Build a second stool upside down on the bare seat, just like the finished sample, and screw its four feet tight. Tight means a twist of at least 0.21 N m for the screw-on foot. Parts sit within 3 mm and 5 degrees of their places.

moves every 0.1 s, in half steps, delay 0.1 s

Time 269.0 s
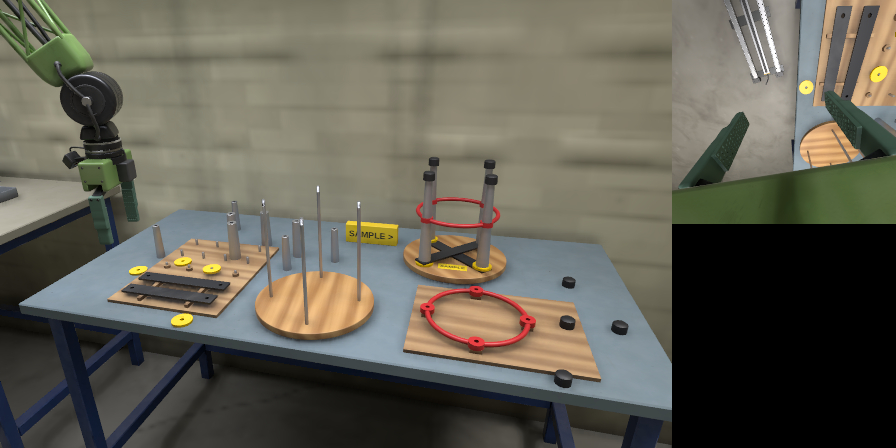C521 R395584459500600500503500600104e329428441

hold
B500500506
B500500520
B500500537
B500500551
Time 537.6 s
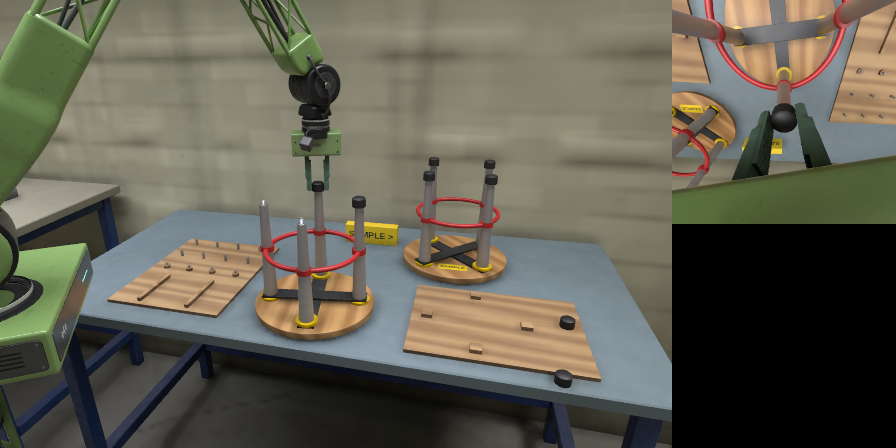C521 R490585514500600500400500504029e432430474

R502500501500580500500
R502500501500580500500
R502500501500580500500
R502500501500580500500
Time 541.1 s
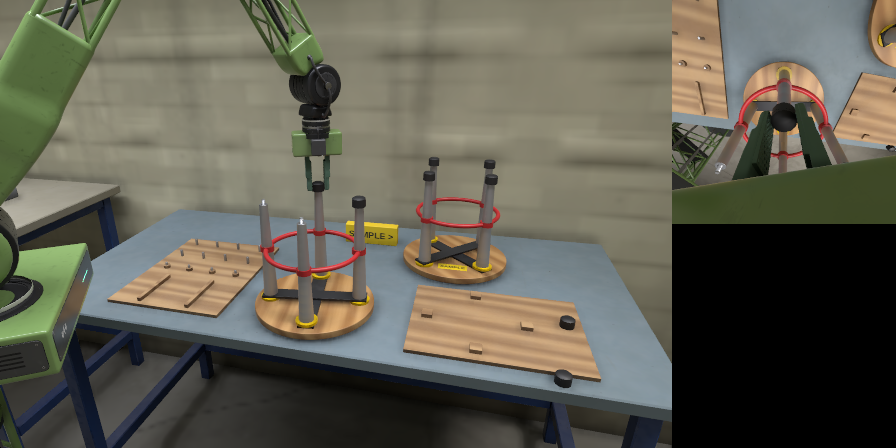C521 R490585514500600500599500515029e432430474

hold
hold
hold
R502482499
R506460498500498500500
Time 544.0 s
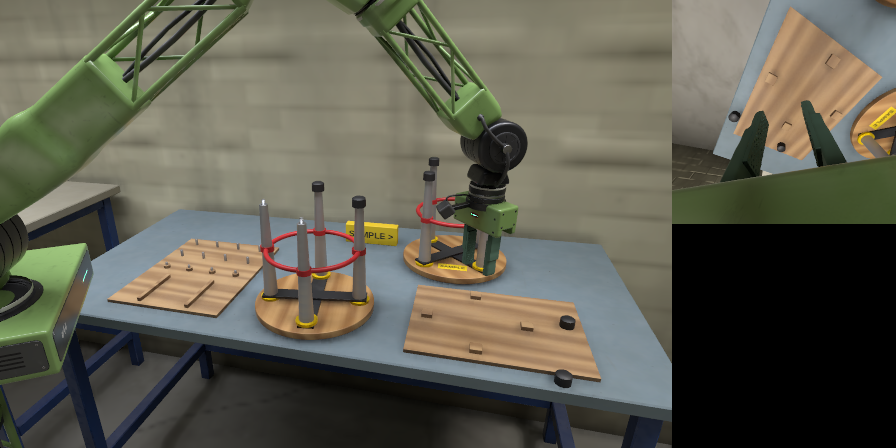C521 R570606447499600500448499585044e486465436

R562552447500450500500
R562552445500450500500
R564554447501452498500
R565556444501454498500
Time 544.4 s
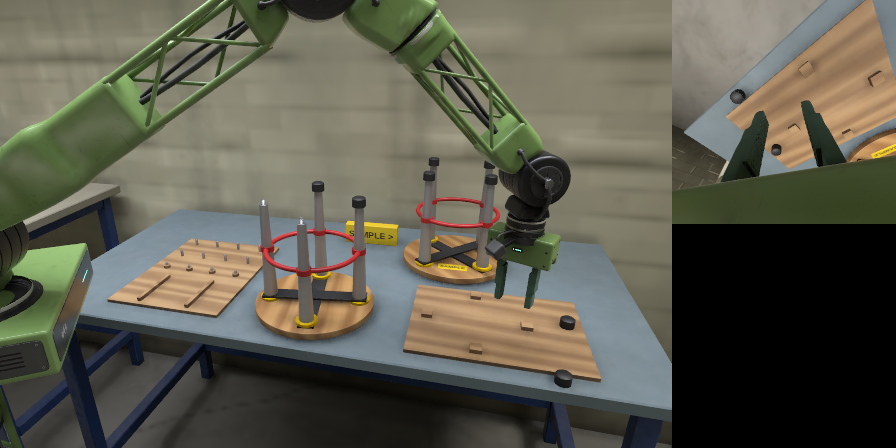C521 R584617435499600500419499559044e497479429

R565562442499460498500
R563564445499470498500
R551558459499482498500
R530544475
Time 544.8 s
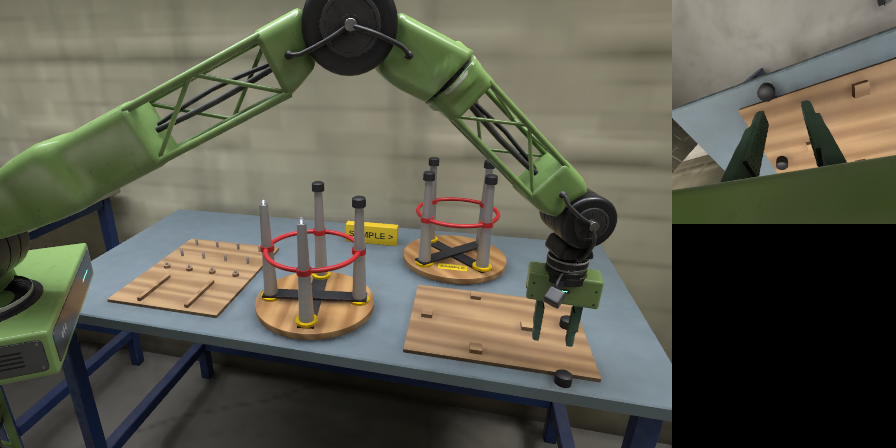C521 R599631423499600500405499532044e508497421

R514524490
R505508496500500500500
hold
hold
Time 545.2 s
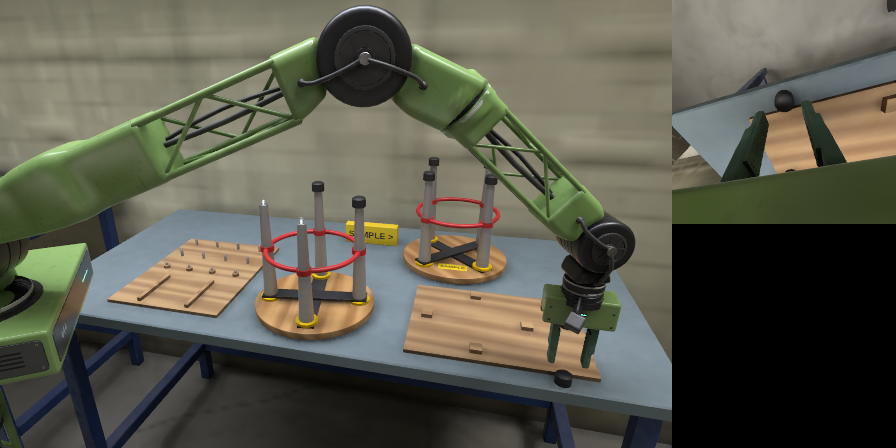C521 R603637420499600500404499529044e511504419

R498500501
hold
R500506500
R500524500499500498500
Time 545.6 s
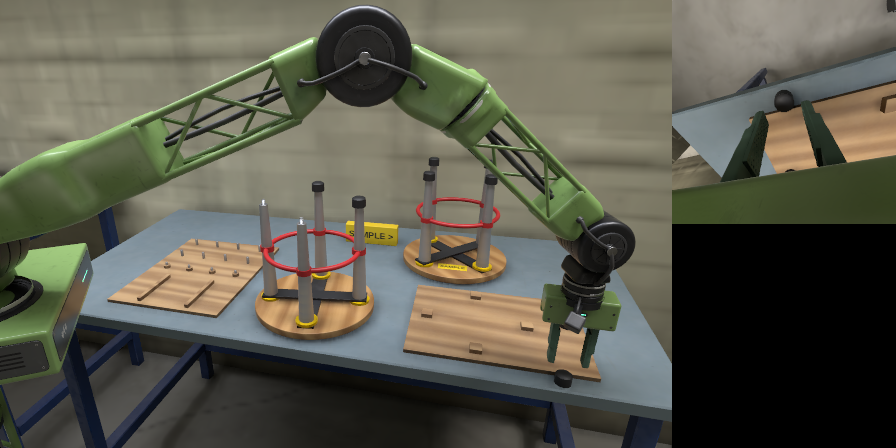C521 R603637420499600500404499529044e511504419

R498540501
R496544501
R498538499
R499528498
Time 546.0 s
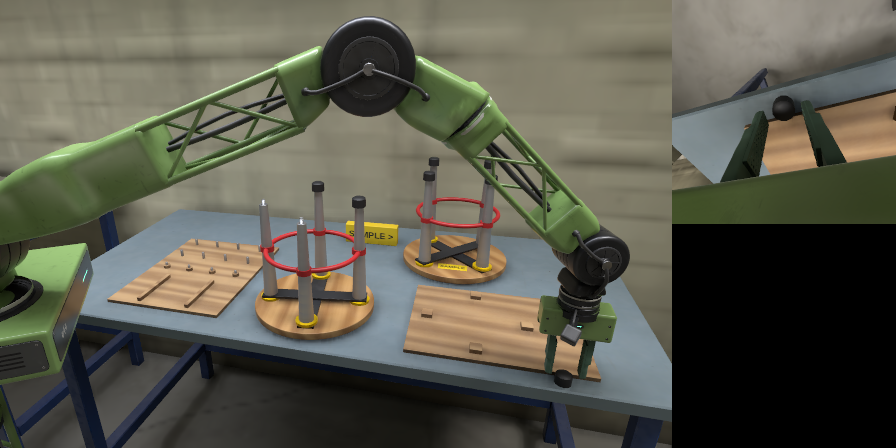C521 R603645420500600500404500529044e513510419

R500516500
hold
R500502500
R500500500500500500460
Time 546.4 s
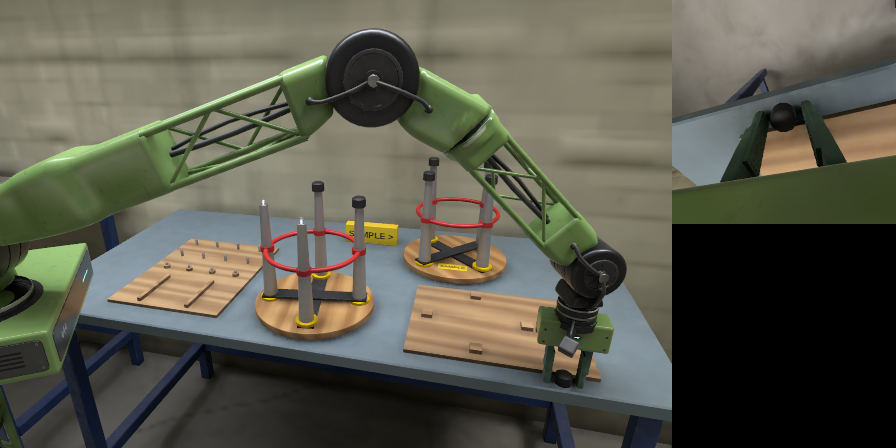C521 R603648420500600500404500529044e514511419

R500500500500500500460
R500500500500500500460
R500500500500500500463
hold
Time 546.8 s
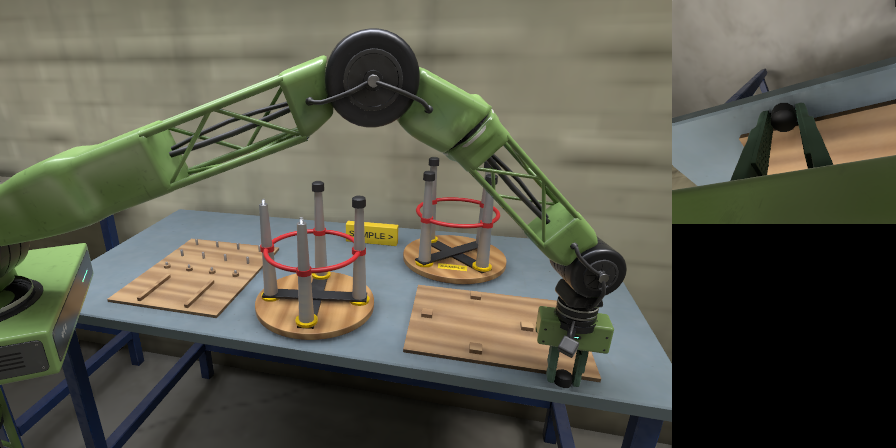C521 R603648420500600500404500529029e514511419

hold
hold
hold
R500482500
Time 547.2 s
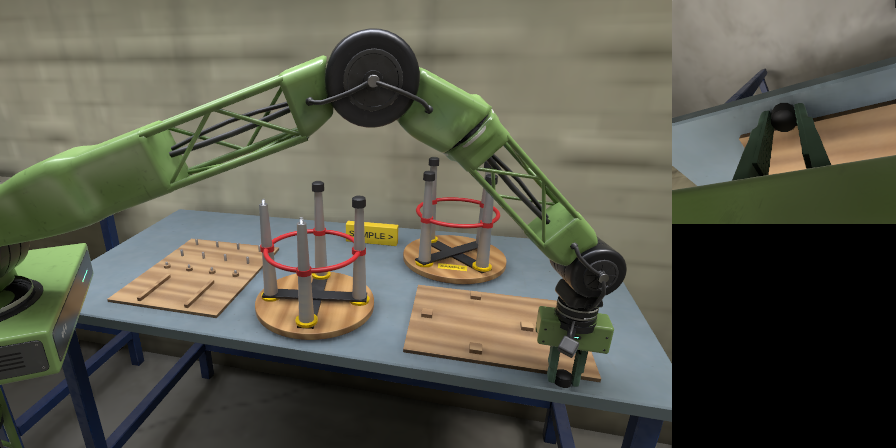C521 R603648420500600500404500529028e514511419

R494462502500498500500
R470446511500496500500
R442444523500492500500
R421440530500480500500
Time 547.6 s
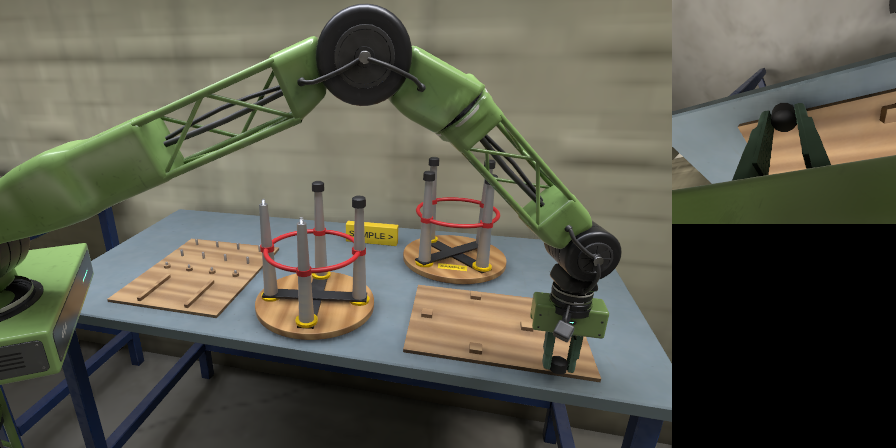C521 R598640421501600500404501527028e511504420

R409438532501468502500
R405438533499462502500
R406440535499460502500
R406442537501458502500
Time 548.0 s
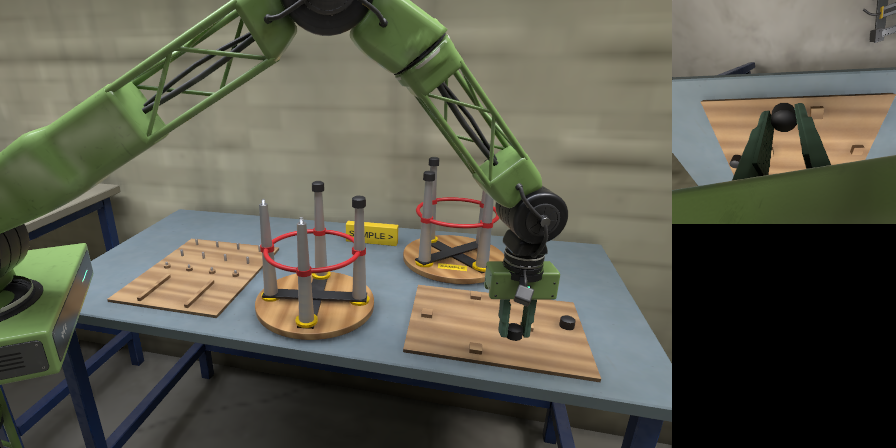C521 R578626428501600500400501502028e499482424

R406444535501456502500
R404444535501456502500
R404444535501458502500
R405444533501458502500
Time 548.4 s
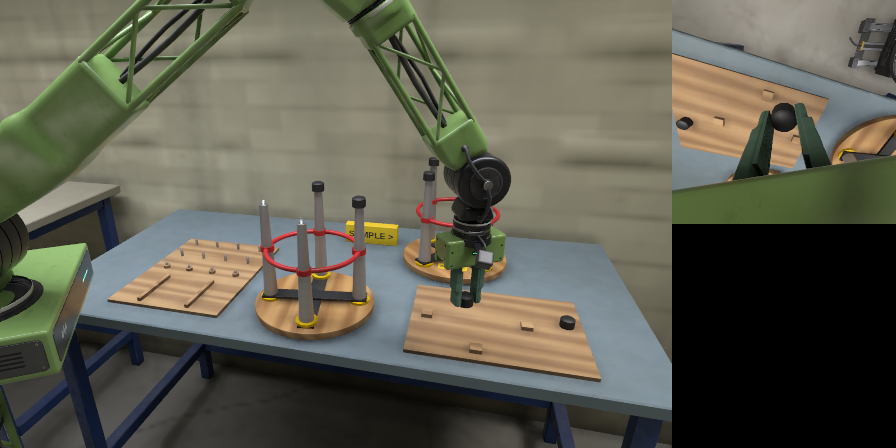C521 R554612437501600500406501466028e482459430

R404446535501456502500
R405448537501456502500
R404446535500458500500
R404448535500458500500
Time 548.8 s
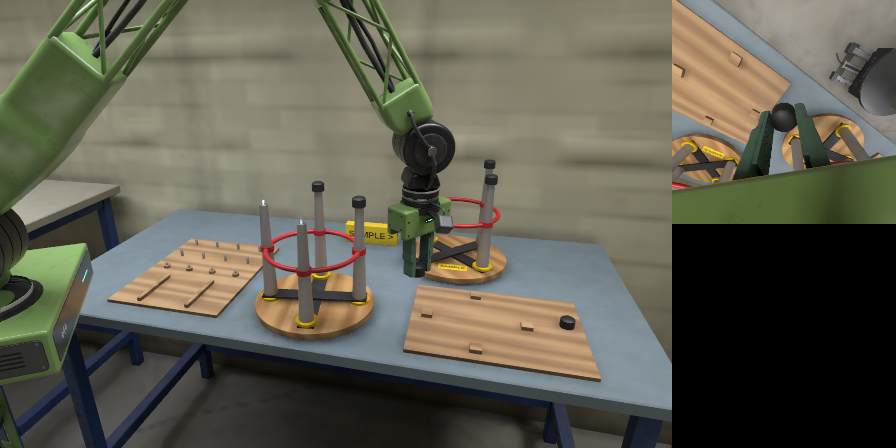C521 R535602443501600500420501440028e470447434

R402448536499456502500
R405448537499456502500
R405450537501458502500
R402450536501458502500
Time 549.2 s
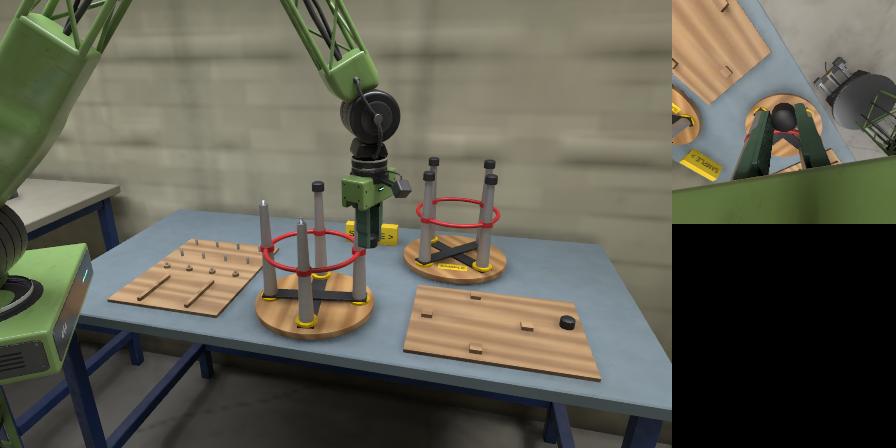C521 R514590451501600500444501417028e452433438

R402452536501460502500
R402456536501468502500
R410464534501478502500
R433478527501488502500
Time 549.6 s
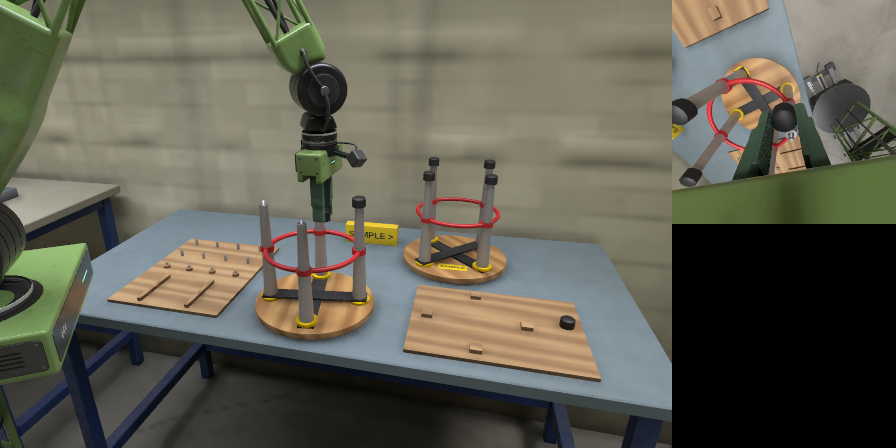C521 R490580459501600500469501405028e429419441

R455492519
R479500508
hold
hold
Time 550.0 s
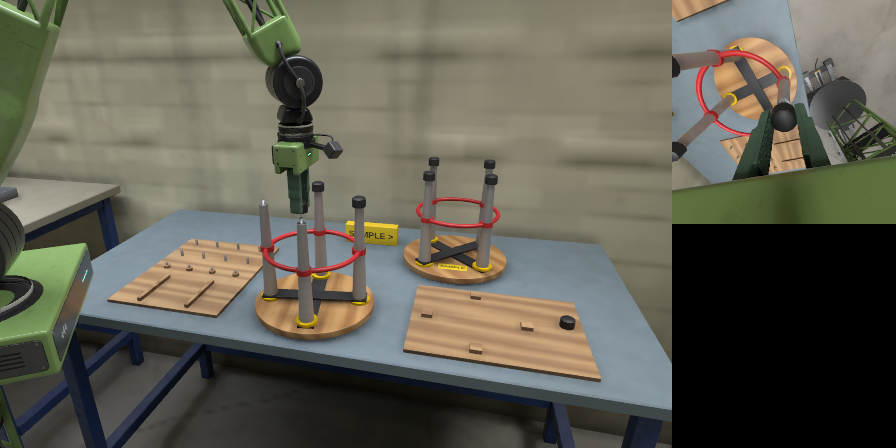C521 R483578462500600501471501404028e425417442

R502506501
R502512501
R502516499
R502516499
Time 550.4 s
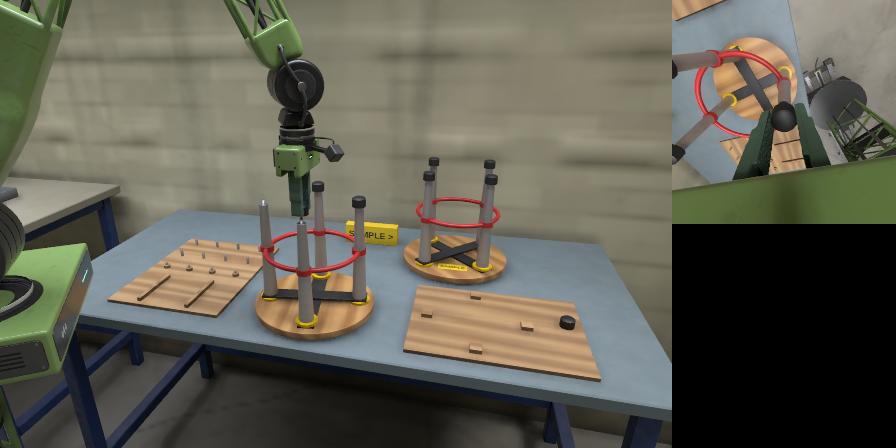C521 R484580462500600501471500404028e426418443

R500514500
R500512500
R500510500
hold
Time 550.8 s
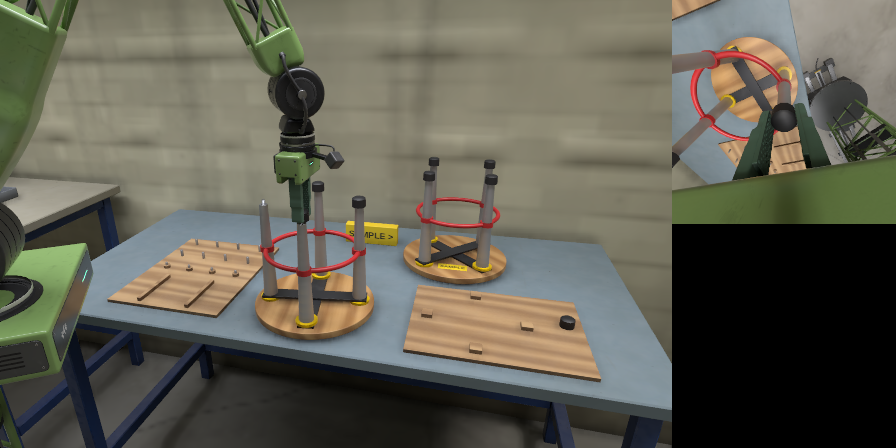C521 R484583462500600500471500404028e429420444

R502502499500498500500
hold
R502502499500506500500
R502502499500536500500
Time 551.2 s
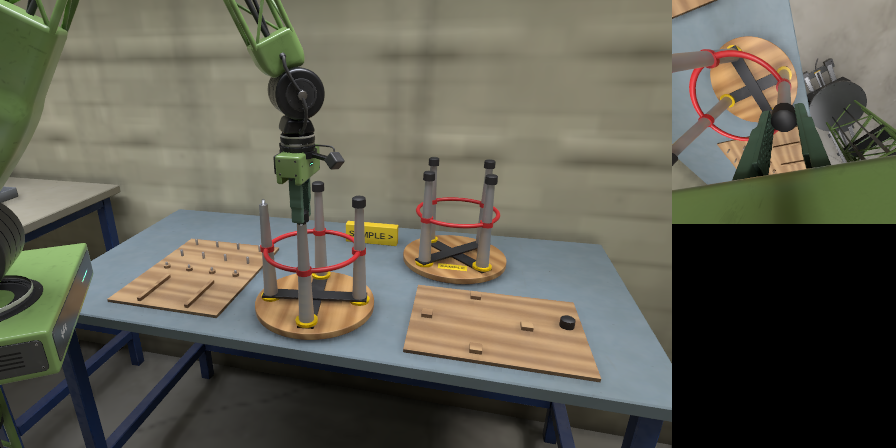C521 R484583462500600500470500405028e429420444

R502500499500566500500
R502500499500578500500
R500500500500580500500
R500500500500582500500
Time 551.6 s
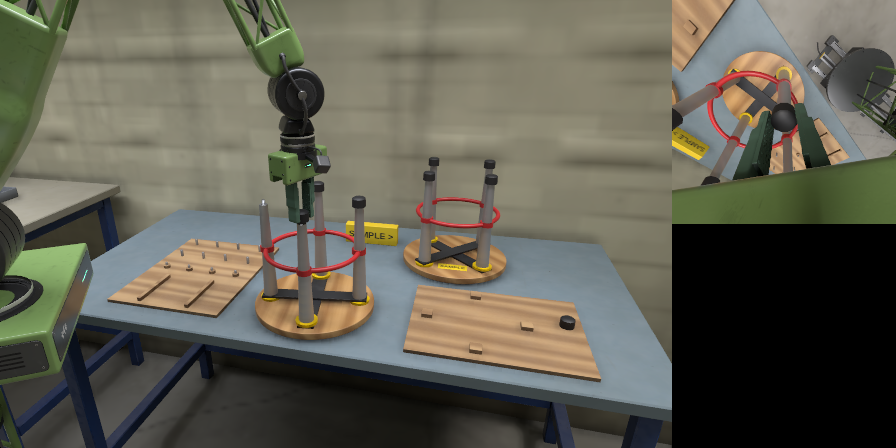C521 R484583462500600500430500429028e429420444

R500500500500582500500
R500500500500580500500
R500500500500580500500
R500500500500580500500
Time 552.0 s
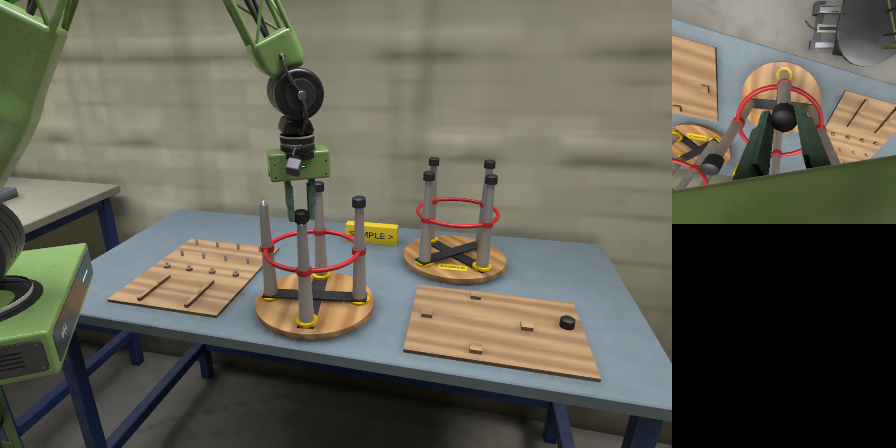C521 R484583462500600500401500484028e429420444

R500500500500580500500
R500500500500580500500
R500500500500580500500
R500500500500580500500
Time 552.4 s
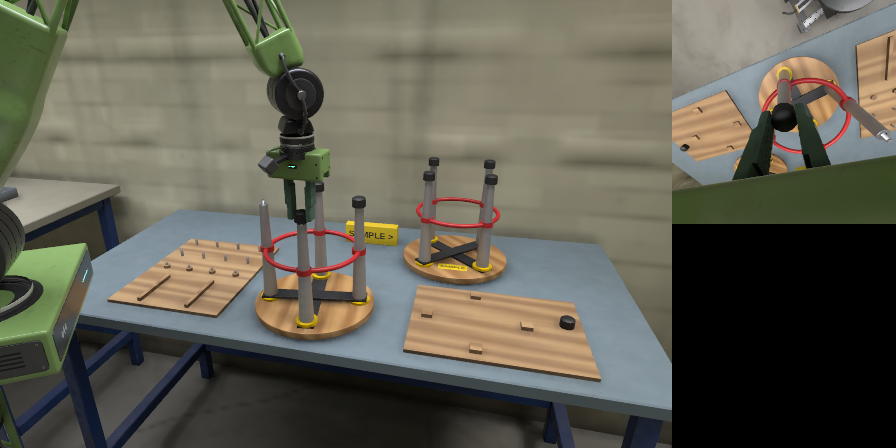C521 R484583462500600500414500551028e429420444

R500500500500580500500
R501500502500580500500
R501500502500580500500
R501500502500580500500
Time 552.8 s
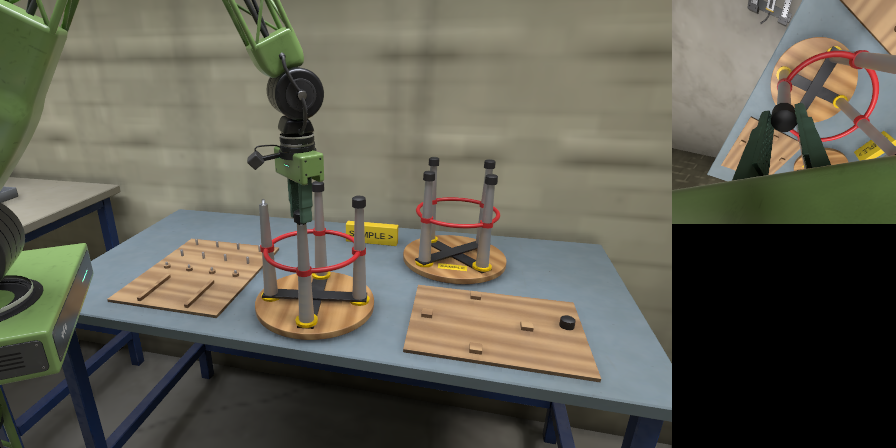C521 R484583462500600500453500588028e429420444

R501500502500580500500
R501500502500580500500
R501500502500580500500
R501500502500580500500
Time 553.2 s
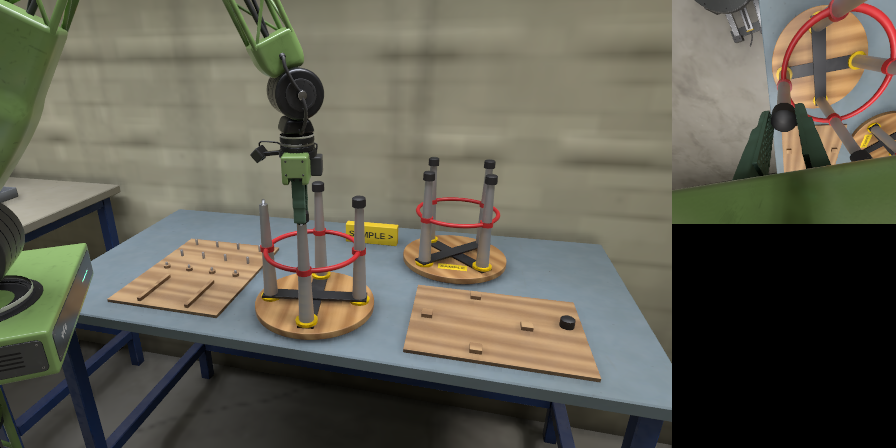C521 R484584462500600500520500598028e429420444

R501500502500580500500
R501500502500580500500
R501500502500580500500
R501500502500580500500
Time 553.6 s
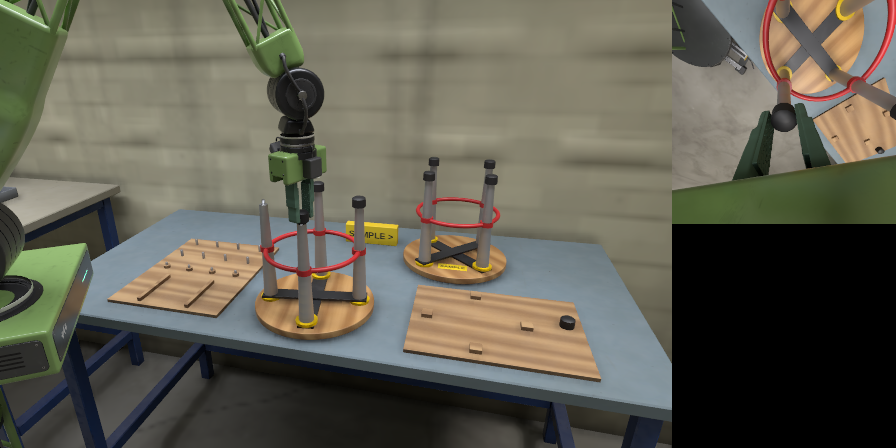C521 R484584462500600500573500568028e429420444

R501500502500580500500
R502500501500580500500
R502500501500580500500
R502500501500580500500
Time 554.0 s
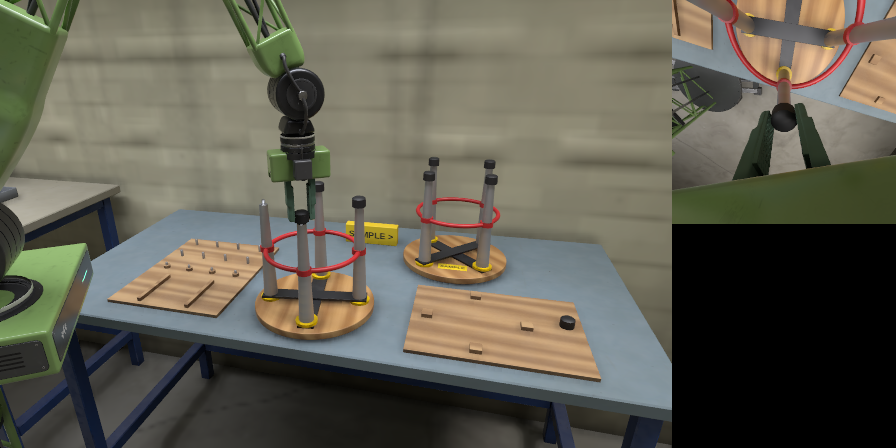C521 R484584462500600500599500512028e429420444

R502500501500580500500
R502500501500580500500
R502500501500580500500
R502500501500580500500
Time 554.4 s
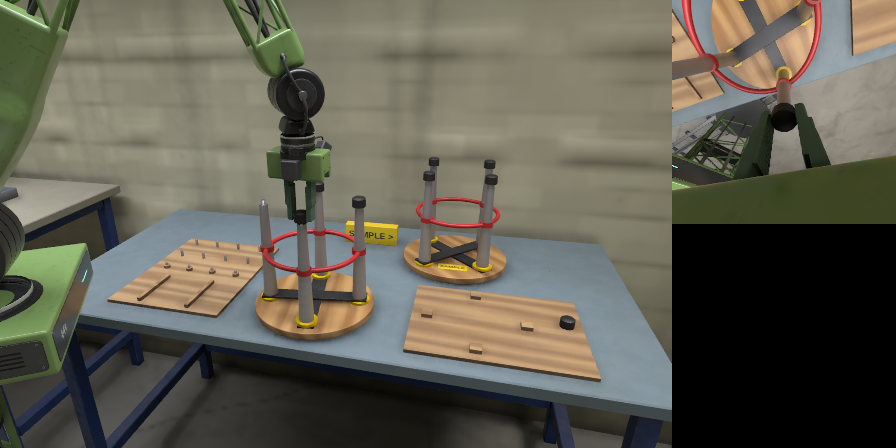C521 R484584462500600500591500459028e429420444

R502500501500580500500
R502500501500576500515
R502500501500546500510
R502500499500514500500
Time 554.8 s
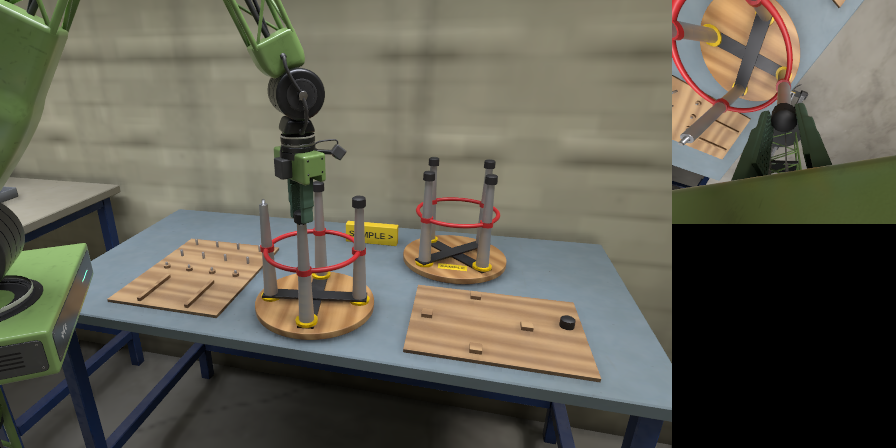C521 R484584462500600500555500416033e429420444

R500500500500502500500
R500500500500494500500
R500500500500466500500
R500500500500436500500
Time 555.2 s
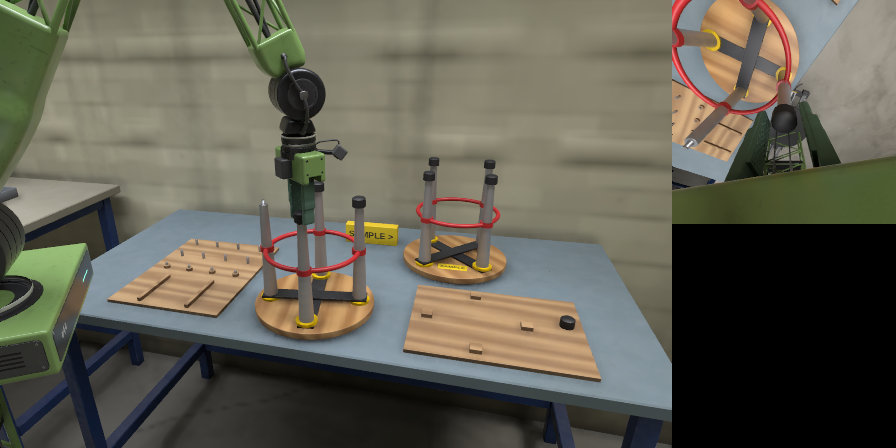C521 R484584462500600500557500418038e430420444

R498500501500424500500
R498500501500422500500
R500500500500422500500
R500500500500422500500
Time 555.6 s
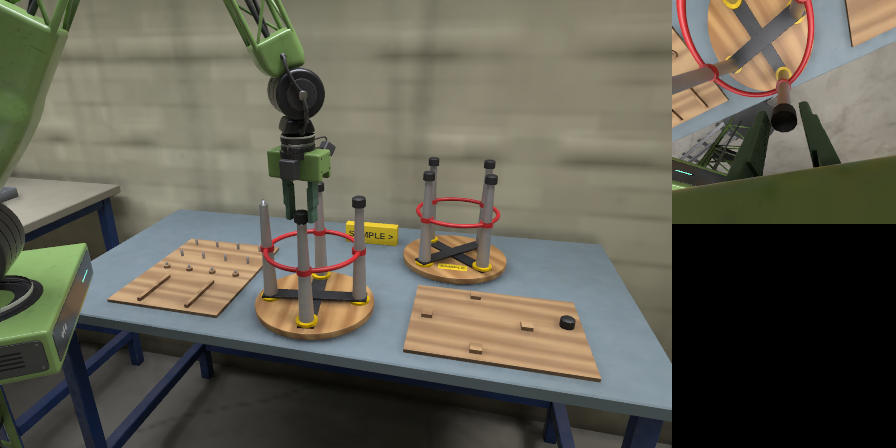C521 R484584462500600500595500470038e429420444

R500500500500420500500
R500500500501420502500
R500500500501422502500
R500500500500422500500
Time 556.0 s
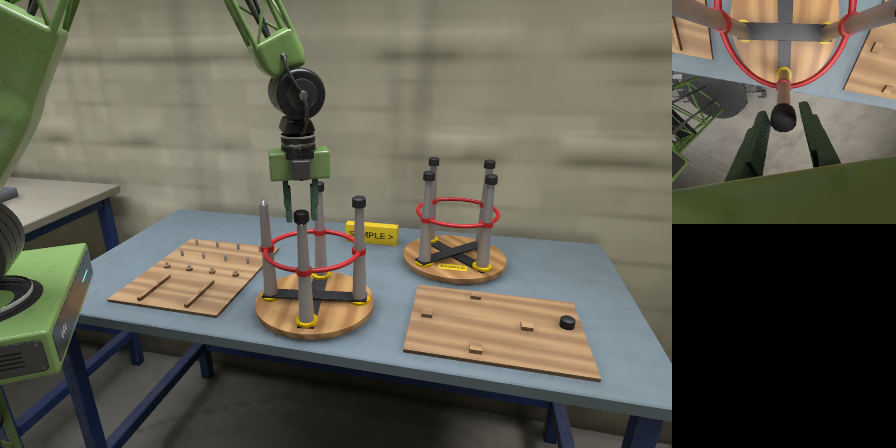C521 R484584462500600500597500523038e430420444

R498500501500422500500
R498500501500422500500
R500500500500422500500
R500500500500422500500
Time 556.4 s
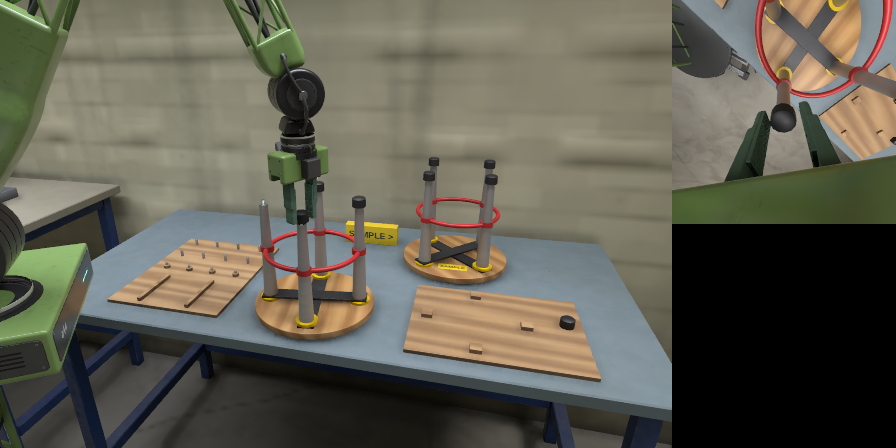C521 R484584462500600500567500575038e429420444

R500500500500422500500
R499500498500422500500
R499500498500422500500
R500500500500422500500
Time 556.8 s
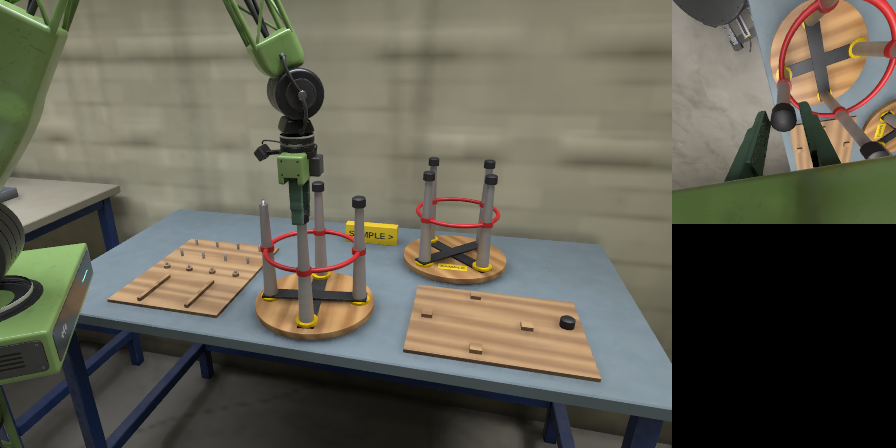C521 R484584462500600500512500599038e429420444

R500500500500422500500
R500500500500422500500
R500500500500422500500
R500500500500420500500
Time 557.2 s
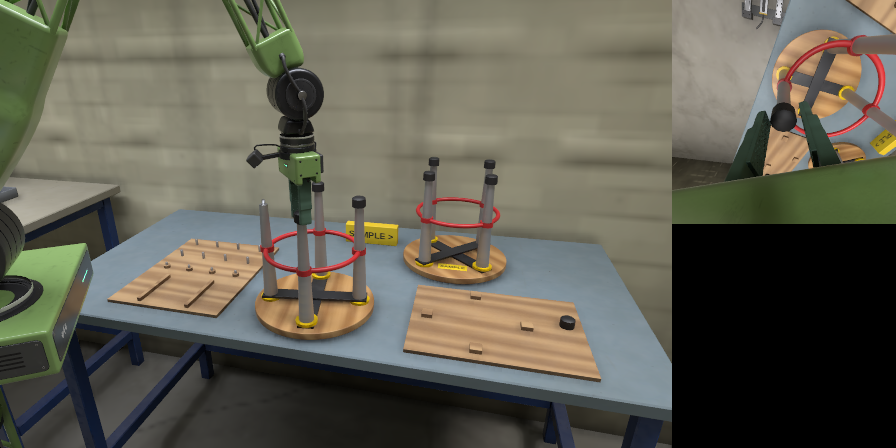C521 R484584462500600500453500588038e429420444

R500500500500420500500
R500500500500422500500
R500500500500422500500
R501500498500422500500
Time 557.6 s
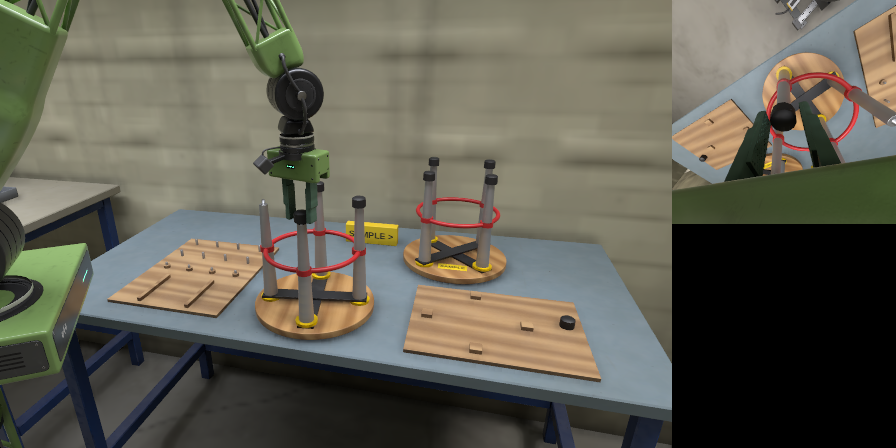C521 R484584462500600500408500538038e429420444

R502500499500422500500
R500500500500422500500
R500500500500422500500
R500500500500422500500
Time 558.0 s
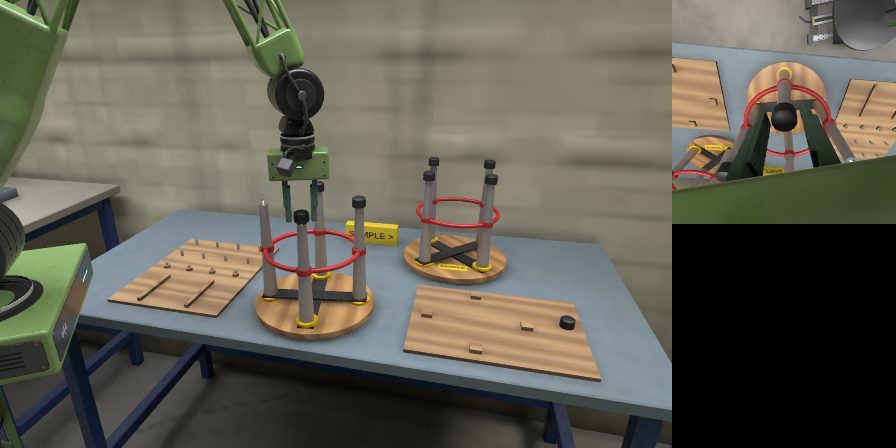C521 R484584462500600500401500486038e429420444

R500500500500422500500
R500500500500422500500
R500500500500422500500
R500500500500422500500
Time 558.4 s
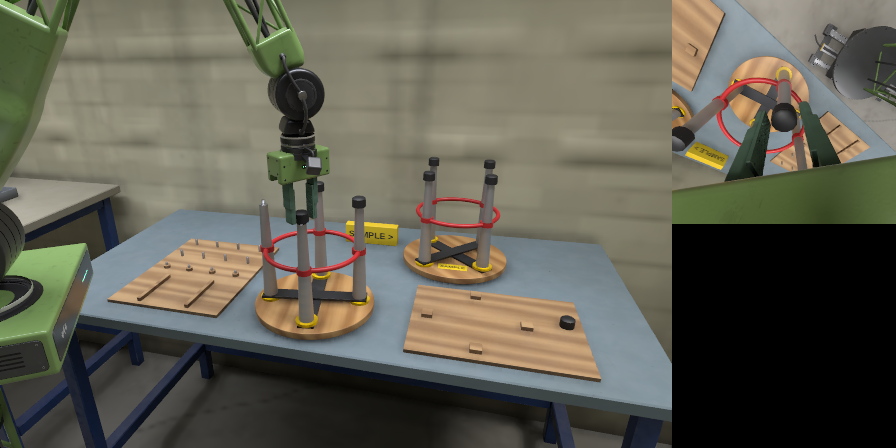C521 R484584462500600500426500432038e429420444

R502500499500420500500
R502500499500420500500
R501502502500422500500
R499500502500432500500
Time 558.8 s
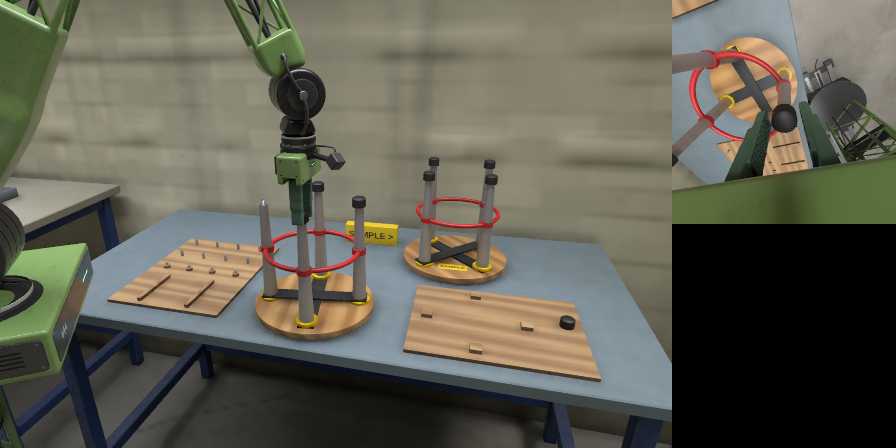C521 R484584462500600500479500402038e430420444

R500500500500462500500
hold
hold
hold
